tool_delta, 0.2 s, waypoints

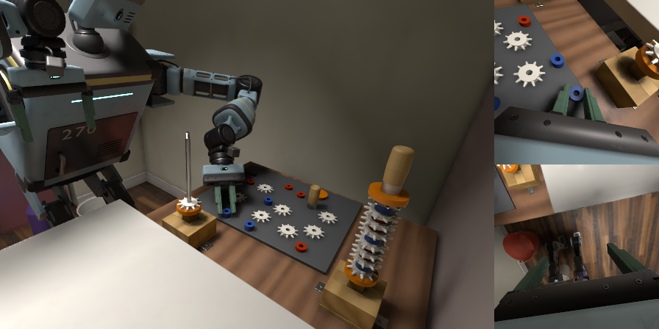R -374 202 538, 0 100 0, -56 0 -83, 110. L -24 420 593, 17 71 -69, -97 0 -23, 25. Base. Camera 1208, 3 43 90, 100 -7 0

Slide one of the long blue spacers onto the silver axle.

L513500487499500501475 B500500500
